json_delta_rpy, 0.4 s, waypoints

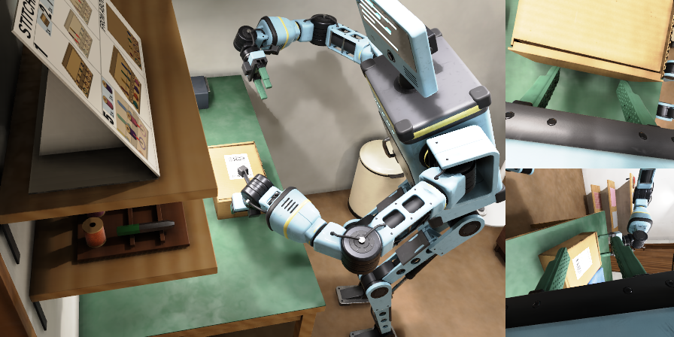R 462 -291 227, -22 88 -42, -8 41 91, 60. L 570 77 60, 2 -51 -86, -100 -6 1, 80. Base. Camera 783 1159 1255, -15 -72 -68, -99 15 5

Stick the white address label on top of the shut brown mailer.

{"right": {"position": {"x": 0.1, "y": -0.5, "z": -0.5}, "rotation": {"roll": 0.4, "pitch": -0.1, "yaw": -0.3}}, "left": {"position": {"x": 4.7, "y": -72.3, "z": -1.8}, "rotation": {"roll": -0.2, "pitch": 0.0, "yaw": -0.8}}, "base": {"forward": 0.2, "left": -0.1, "turn_left": 0.0}}
